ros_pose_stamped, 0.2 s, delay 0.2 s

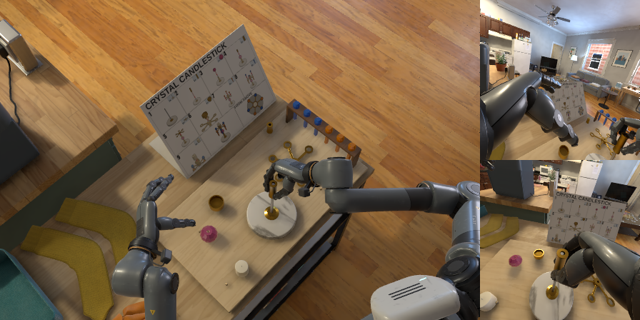R 540 -37 999, -2 46 -89, 99 11 3, 13, tips 18 30 123, 25 58 124, 6 60 124, -14 43 57. L 571 209 1141, 22 -82 -53, -94 -4 -33, 96, tips 17 13 122, 29 -106 124, 6 -107 125, -18 -107 121. Camera 68 270 2229, 43 -20 -88, -48 -88 -4
right_pose: {position: {x: 0.5402, y: -0.0372, z: 0.9986}, orientation: {x: -0.645, y: -0.726, z: -0.171, w: 0.166}}
right_gripper: {position: 0.0127}
right_thumb: {thumb_x: 0.0180, thumb_y: 0.0298, thumb_z: 0.1235}
right_index: {index_x: 0.0245, index_y: 0.0583, index_z: 0.1242}
right_middle: {middle_x: 0.0056, middle_y: 0.0596, middle_z: 0.1242}
right_ring: {ring_x: -0.0135, ring_y: 0.0427, ring_z: 0.0567}
left_pose: {position: {x: 0.5706, y: 0.2089, z: 1.1412}, orientation: {x: 0.576, y: -0.660, z: 0.433, w: 0.213}}
left_gripper: {position: 0.0960}
left_thumb: {thumb_x: 0.0168, thumb_y: 0.0126, thumb_z: 0.1220}
left_index: {index_x: 0.0291, index_y: -0.1059, index_z: 0.1235}
left_middle: {middle_x: 0.0056, middle_y: -0.1069, middle_z: 0.1246}
left_ring: {ring_x: -0.0180, ring_y: -0.1070, ring_z: 0.1210}

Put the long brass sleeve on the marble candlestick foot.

right_pose: {position: {x: 0.5394, y: -0.0375, z: 0.9320}, orientation: {x: -0.644, y: -0.726, z: -0.171, w: 0.167}}
right_gripper: {position: 0.0000}
right_thumb: {thumb_x: 0.0183, thumb_y: 0.0392, thumb_z: 0.1212}
right_index: {index_x: 0.0237, index_y: 0.0524, index_z: 0.1223}
right_middle: {middle_x: 0.0056, middle_y: 0.0572, middle_z: 0.1235}
right_ring: {ring_x: -0.0134, ring_y: 0.0423, ring_z: 0.0567}
left_pose: {position: {x: 0.5698, y: 0.2086, z: 1.1420}, orientation: {x: 0.576, y: -0.660, z: 0.434, w: 0.212}}
